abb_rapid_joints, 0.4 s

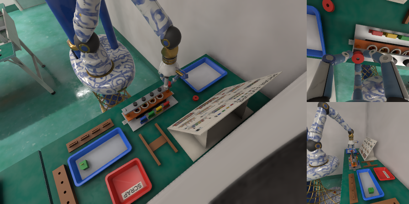R joints -56 23 -25 114 14 46 134, 392 235 121, -1 0 -100, -35 -94 0, 31, tips 0 -23 147, 21 12 147, -21 12 147. Torso joints 519. Base. Camera 746 -61 678, -46 26 -85, 56 82 -5
MoveAbsJ [-55.9,23.2,-24.7,114.5,13.6,45.5,133.7], vmax, fine, tool0;
g_MoveTo 31.2;
Set_thumb [0.0,-22.7,146.9];
Set_index [20.6,11.6,146.8];
Set_middle [-21.2,12.0,146.7];
Set_torso [518.7];
Set_base [0.0,0.0,0.0];

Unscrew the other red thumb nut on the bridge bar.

MoveAbsJ [-55.9,23.1,-24.7,114.5,13.6,45.5,133.6], vmax, fine, tool0;
g_MoveTo 11.2;
Set_thumb [0.0,-12.8,143.2];
Set_index [8.2,5.1,141.5];
Set_middle [-9.1,5.2,141.4];
Set_base [0.2,0.0,0.0];
